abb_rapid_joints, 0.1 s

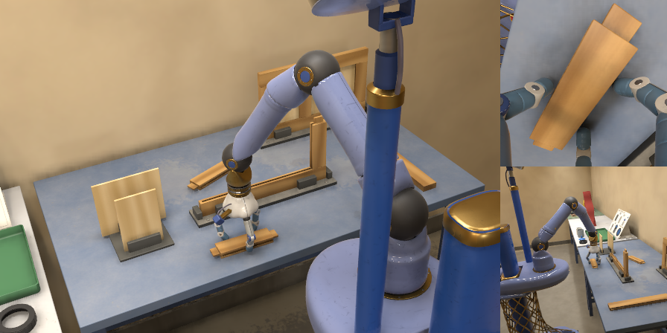R joints -12 40 18 110 -22 33 46, 451 194 20, 0 0 -100, 100 -3 0, 72, tips 0 -44 147, 38 22 146, -38 22 147. Torso joints 592. Base. Camera -772 689 1106, 77 -33 -55, -42 -90 -5
MoveAbsJ [-11.6,40.5,18.3,110.3,-21.8,32.7,46.3], vmax, fine, tool0;
g_MoveTo 72.3;
Set_thumb [0.0,-44.0,146.8];
Set_index [38.3,22.3,146.4];
Set_middle [-38.2,22.1,146.7];
Set_torso [592.2];
Set_base [0.0,0.0,0.0];

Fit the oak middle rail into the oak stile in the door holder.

MoveAbsJ [-11.9,40.9,17.9,110.5,-22.1,31.8,46.7], vmax, fine, tool0;
g_MoveTo 69.3;
Set_thumb [0.0,-43.2,146.7];
Set_index [37.5,22.0,146.3];
Set_middle [-37.4,21.9,146.6];
Set_base [0.1,0.0,0.0];
